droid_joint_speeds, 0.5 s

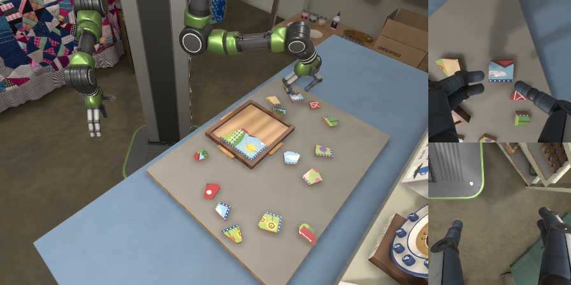R joints -8 -30 110 1 -106 1, 237 -196 715, 24 4 -97, 96 12 24, 126, tips 0 -75 146, 12 74 147, -12 74 147. L joints 75 -14 121 -19 -72 -151, 137 566 856, 0 0 -100, -24 97 0, 46, tips 0 32 129, 12 -31 131, -12 -31 131. Torso joints 646. Base. Camera 969 247 1496, -65 1 -76, -4 100 5

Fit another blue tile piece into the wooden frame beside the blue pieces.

[0.00, 0.00, 0.00, 0.00, 0.00, 0.00, 0.00, 0.000, 0.000, 0.000, 0.000, 0.000, 0.000, 0.000, 0.000, 0.000, 0.00, -0.02, -0.12, -0.02, 0.14, 0.05, 0.64, 0.000, 0.000, 0.000, 0.000, 0.000, 0.000, 0.000, 0.000, 0.000, 0.000, 0.000, 0.000, 0.000]
